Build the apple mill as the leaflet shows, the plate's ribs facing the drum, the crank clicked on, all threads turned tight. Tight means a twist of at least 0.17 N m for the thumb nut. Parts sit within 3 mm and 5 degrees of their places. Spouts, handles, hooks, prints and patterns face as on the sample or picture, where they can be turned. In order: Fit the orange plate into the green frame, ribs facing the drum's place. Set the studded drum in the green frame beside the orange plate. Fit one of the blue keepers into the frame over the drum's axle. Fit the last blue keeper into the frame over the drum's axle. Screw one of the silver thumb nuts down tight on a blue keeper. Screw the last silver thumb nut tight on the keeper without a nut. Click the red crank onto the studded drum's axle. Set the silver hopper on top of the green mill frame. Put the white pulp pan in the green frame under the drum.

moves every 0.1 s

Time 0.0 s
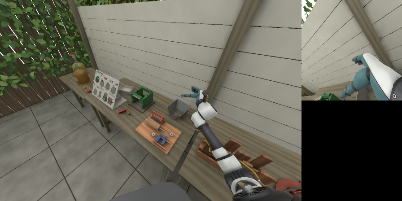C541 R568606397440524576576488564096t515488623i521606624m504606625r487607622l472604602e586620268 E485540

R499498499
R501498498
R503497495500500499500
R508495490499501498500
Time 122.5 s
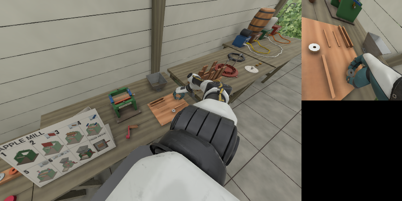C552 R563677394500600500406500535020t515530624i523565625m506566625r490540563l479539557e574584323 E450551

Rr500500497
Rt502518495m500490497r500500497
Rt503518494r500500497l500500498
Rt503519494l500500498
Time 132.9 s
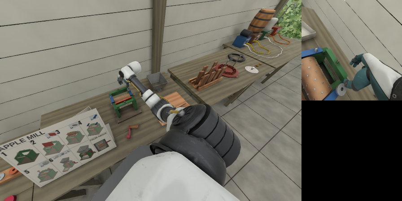C552 R452641397496600503418494556049t517520624i524585625m506585625r490541566l479539560e517612319 E450551

R517500480500494500500t496504500i499491500m500491499r500500498l501500498
R509501473499494500500t500493501i500495500m500495500r500499500l501500500
R496501469t505490502i500497500m500497501l500500501
R485500468t507485503
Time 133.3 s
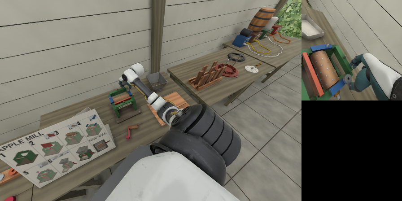C552 R453641388496600503414495551052t502511623i524578625m506579625r490540565l479539560e524615316 E450551

R475500481t514494502r500500501
R475499504500500500500t513502501
R496500530t505503500
R517500542t500504500i501509501
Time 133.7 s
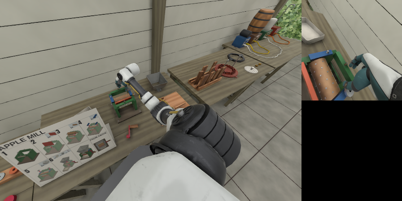C552 R448641394495600502414495551048t524515625i523577625m506578626r490540566l478539560e517615318 E450551

R530499527i501503500
R533500504t492495500i500501500
R521499491t494495500
Rt498498500
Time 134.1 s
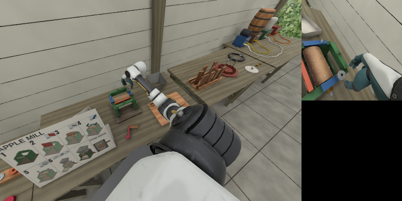C552 R458642396495600502414495551049t515515625i524579625m506578626r490540566l478539560e525612320 E450551

Rt499500500
hold
hold
hold
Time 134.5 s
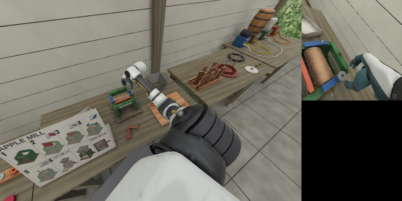C552 R458642396496600502414495551049t515515625i524579625m506578626r490540566l478539560e526612320 E450551

hold
R502498499
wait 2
R500498499
hold
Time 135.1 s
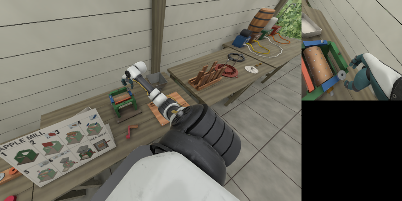C552 R458642396496600502414495551048t515515625i524579625m506578626r490540566l478539560e526612321 E450551

hold
R487498476
R474497459
R468498470
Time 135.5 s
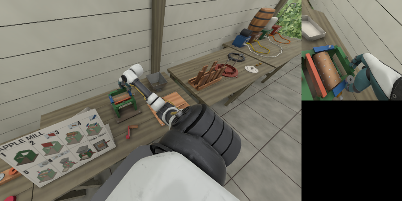C552 R451642387496600502414495551053t512510624i523579625m506578626r490540566l478539560e523616316 E450551

R471497498t507507500
R495498528
R518500541t500501500
R531499527
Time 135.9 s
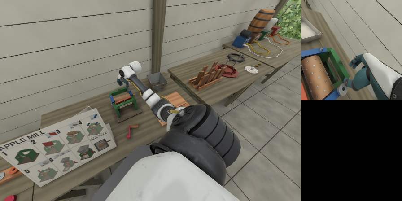C552 R452641398496600502414495551044t518519624i523578625m506578626r490540566l478539560e518612320 E450551

R530500500t493494501
R507498469t498498500
R482497455
R468497470
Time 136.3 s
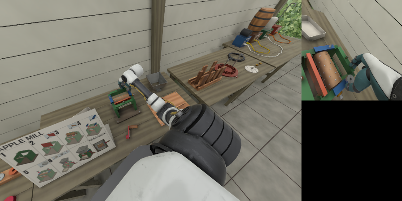C552 R451642386495600503414495551052t512512624i523578625m506578626r490540566l478539560e523616316 E450551

R470497499t507506500
R494499530500500500500t502502500
R517500543
R531499527
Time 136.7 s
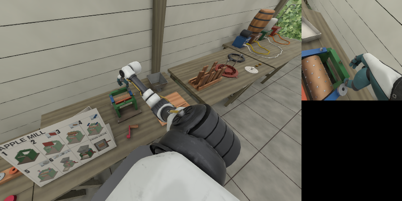C552 R450641396495600502414495551043t520520624i523578625m506578626r490540566l478539560e518612320 E450551

R531499499t494495500
R506498468t498498500
R481497455t500499500
R468498471
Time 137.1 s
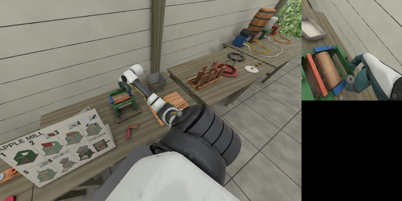C552 R451641386495600503414494551052t512512624i523578625m506578626r490540566l478539560e523616316 E450551

R470498499t507506501
R495499530t502503500
R518500543t500501500
R531498528
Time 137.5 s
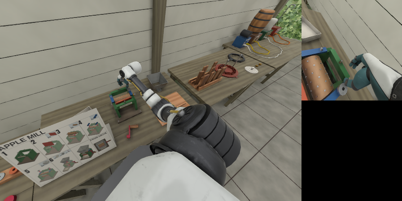C552 R452641398496600503414495551044t518519624i523578625m506578626r490540566l478539560e518612320 E450551

R530499500t493494500
R505498468t498498500
R481497455
R469498471t502500500
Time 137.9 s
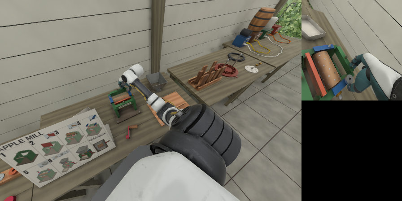C552 R451642387496600503414495550054t506509624i523578625m506578626r490540566l478539560e523616316 E450551

R469498497t511504501
R493498529t507505500
R517499543t502502500
R531499528t499500500
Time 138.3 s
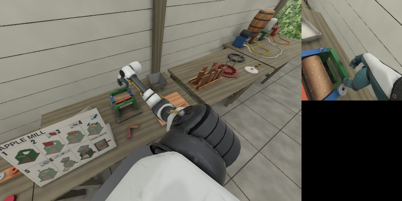C552 R450641396495600502414495551043t522520624i523578625m506578626r490540566l478539560e519612320 E450551

R531499502t492494501
R513498480t497497500
R496496473t499499500
R499498475499500497500
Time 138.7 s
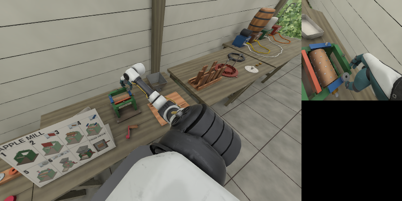C552 R456641392495600503414494551049t512515624i523578625m506578626r490540566l478539560e525614318 E450551

R512498481497500495500
R514498490t503502500
Rt501501500
hold
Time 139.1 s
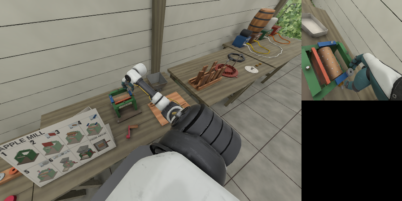C552 R460641387500600500414500551048t515515624i523578625m506578626r490540566l478539560e531615317 E450551

hold
hold
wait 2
R500498498
R499498498
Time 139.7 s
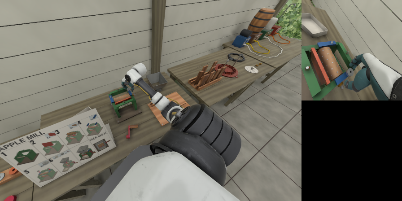C552 R460641387500600500414500551048t515515624i523578625m506578626r490540566l478539560e530615317 E450551

hold
hold
hold
R501501499t500504500i500498500m500497499
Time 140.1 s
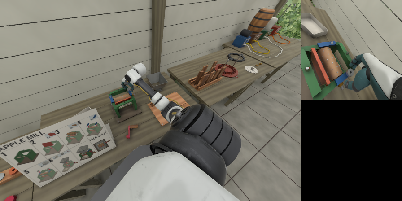C552 R460641387500600500414500551048t515516624i523578625m506578626r490540566l478539560e530615317 E450551

R501503499499500500500t501515498i500493499m500492498r500501498l501501498
R501502499t500505500i500495500m500495500r500501500l501500500
Rt500503500i500495500m500496500
Rt499501501i500496501m500497501r500500501
